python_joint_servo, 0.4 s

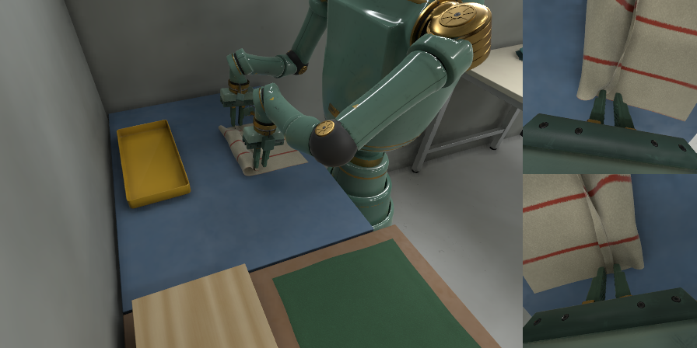R joints 10 24 -18 117 73 -134 -13, 381 -240 28, 11 2 -99, 99 -1 11, 15. L joints 67 13 -97 99 84 -99 32, 380 -1 29, 12 0 -99, -99 -1 -12, 15. Torso joints 360. Base. Camera 638 726 683, -25 -70 -67, -94 34 -1
right.servo_j([0.177, 0.418, -0.308, 2.045, 1.276, -2.331, -0.227])
right.gripper.move(0.015)
left.servo_j([1.176, 0.222, -1.687, 1.725, 1.464, -1.737, 0.553])
left.gripper.move(0.015)
torso.move(0.360)
base.move(0.000, 0.000, 0.000)

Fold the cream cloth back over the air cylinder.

right.servo_j([0.166, 0.440, -0.306, 2.107, 1.354, -2.406, -0.142])
left.servo_j([1.201, 0.224, -1.692, 1.782, 1.505, -1.776, 0.615])
